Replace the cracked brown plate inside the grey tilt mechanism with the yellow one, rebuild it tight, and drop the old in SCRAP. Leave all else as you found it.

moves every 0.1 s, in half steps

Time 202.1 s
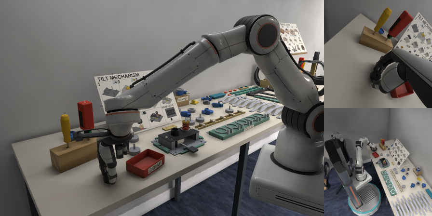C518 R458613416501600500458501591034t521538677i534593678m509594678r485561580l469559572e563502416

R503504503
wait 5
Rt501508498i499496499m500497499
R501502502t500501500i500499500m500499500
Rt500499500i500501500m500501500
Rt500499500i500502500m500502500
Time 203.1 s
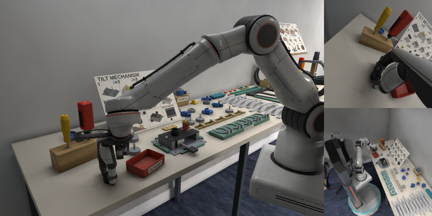C518 R457613416501600499458501591037t521536677i534594678m509594678r485561580l469559572e563502416

R504500502t500498500i500503500m500503500
Rt500498500i500503500m500503500
Rt500493500i500509500m500508500r500497504l501498504
Rr501496505l500498505
Rt501496500r500498509l501498508
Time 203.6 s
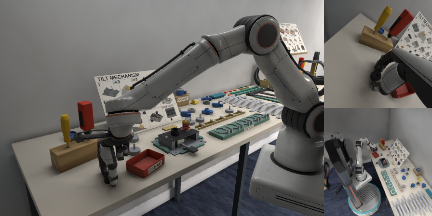C518 R458613416501600499458501591053t521529677i534603678m509603678r486557584l469557576e563502416

Ri499502500m500502500r500499506l501498506
R501494502l500500504
R503490500r500500503l500500502
R503482500r500500503l501500503
R503478500r500500503l501500502
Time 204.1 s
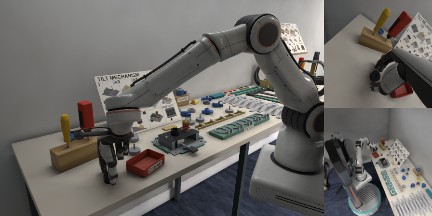C518 R458611416501600499458501591054t521529677i533604678m509604678r486557592l469556583e564501416

R501476502r500500503l501500502
R503476500l500499501
R503478500
R503484500
Rl501500500
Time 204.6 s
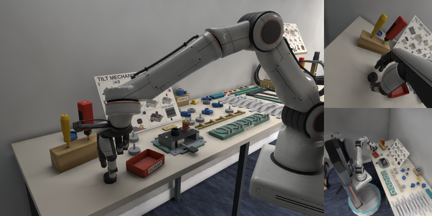C518 R458606416501600499458501591054t521529677i533604678m509604678r486557594l469555584e566500416

hold
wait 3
R505490503t500501500
R509480508498502501500t500506499i500498499m500498499r500500499l500500499
R520470522t500503500i500498500m500498500r500499500l501500500
R536466538500504500500t500503500i500499500r500500499l501500500
